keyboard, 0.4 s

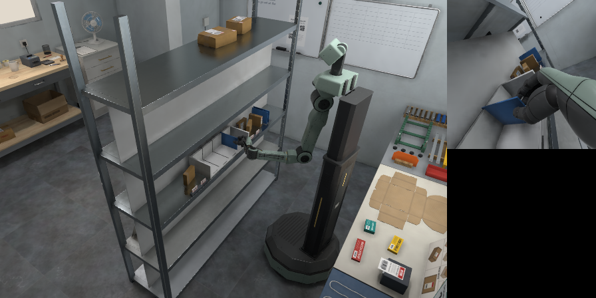R 107 1349 1976, -73 34 60, 63 -1 78, 16, tips 20 38 149, 31 74 150, 8 74 150, -13 49 76. Base. Camera 1440, 0 58 81, 100 -1 0

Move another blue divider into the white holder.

> d9 s6 ring -1 -1 2
